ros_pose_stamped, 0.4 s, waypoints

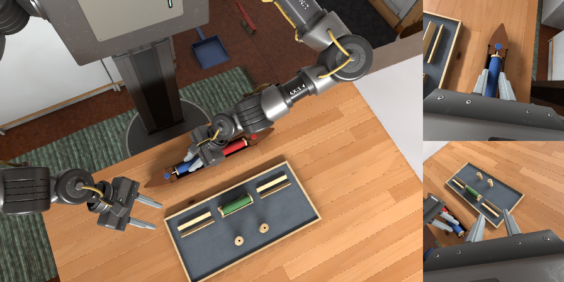R 523 -142 177, 43 56 -71, 80 -60 0, 40. L 395 -1 52, 2 -58 -81, -100 -3 0, 24. Base. Camera 685 -61 935, -35 15 -93, 40 92 0
right_pose: {position: {x: 0.5227, y: -0.1419, z: 0.1769}, orientation: {x: -0.827, y: -0.412, z: -0.342, w: 0.171}}
right_gripper: {position: 0.0398}
left_pose: {position: {x: 0.3954, y: -0.0008, z: 0.0524}, orientation: {x: 0.684, y: -0.662, z: 0.219, w: 0.212}}
left_gripper: {position: 0.0241}
base: {forward: 0.0000, left: 0.0000, turn_left: 0.000}

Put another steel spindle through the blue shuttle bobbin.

right_pose: {position: {x: 0.5227, y: -0.1417, z: 0.1770}, orientation: {x: -0.827, y: -0.412, z: -0.342, w: 0.171}}
left_pose: {position: {x: 0.3953, y: -0.0028, z: 0.0440}, orientation: {x: 0.683, y: -0.662, z: 0.222, w: 0.213}}
left_gripper: {position: 0.0000}
base: {forward: 0.0002, left: 0.0000, turn_left: 0.000}
